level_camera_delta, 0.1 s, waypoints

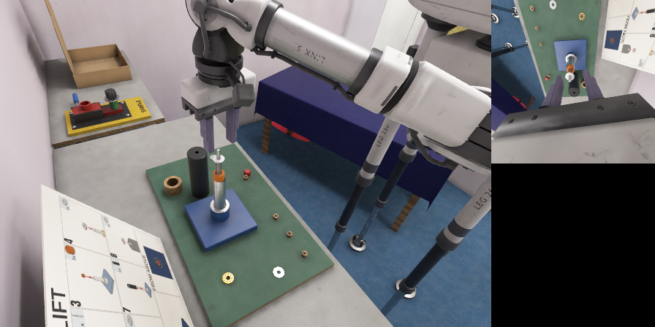R -32 311 407, -1 100 1, -78 0 -63, 38. Base. Camera 606, 3 67 74, 100 -4 0

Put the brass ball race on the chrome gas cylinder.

R510497448500500500500 B500500500
